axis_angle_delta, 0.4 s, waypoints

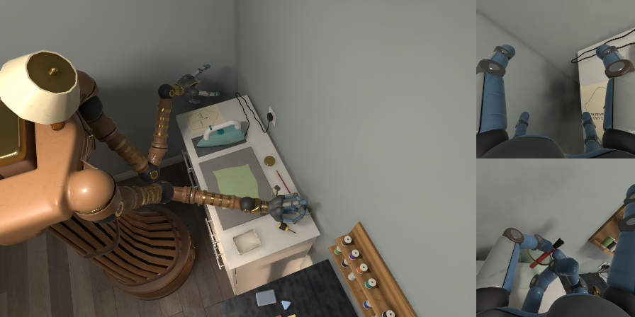R 876 -373 105, 88 -48 4, -47 -87 -15, 6, tips 0 -21 164, 146 0 157, 0 4 165, 26 0 113. L 639 482 231, 75 43 -50, 50 -87 0, 195, tips 0 110 179, 110 0 179, 0 -110 179, -110 0 179. Camera 369 -846 1586, 18 50 -85, 94 -35 -1

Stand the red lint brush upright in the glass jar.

right position: 0.0 0.0 0.0; gripper: 1.1; thumb: 0.0 0.1 0.0; index: 0.0 0.0 0.0; middle: 0.0 0.6 0.0; ring: 0.0 0.0 0.0
left position: 0.0 0.0 0.0
